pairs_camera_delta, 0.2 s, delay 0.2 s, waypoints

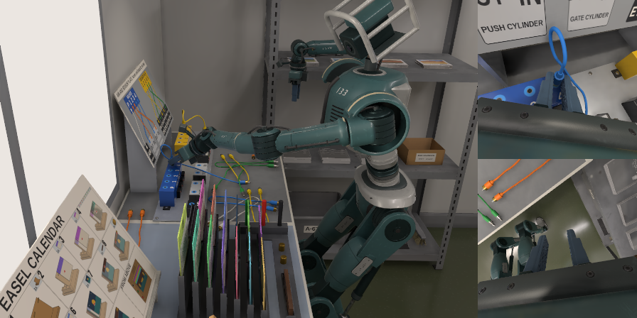R 241 -263 2009, -2 91 42, 35 -39 86, 32. L -240 7 1733, -72 38 59, 49 -32 81, 14. Base. Camera 807, 2 -91 -41

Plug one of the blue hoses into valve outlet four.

R: position x=-3 y=+0 z=+1 rotation rx=+0.0 ry=-0.2 rz=-0.1 | L: position x=+1 y=+16 z=+7 rotation rx=-0.4 ry=+0.7 rz=-1.4 grip=-7 | base forward=+0 left=+0 turn_left=+0.0
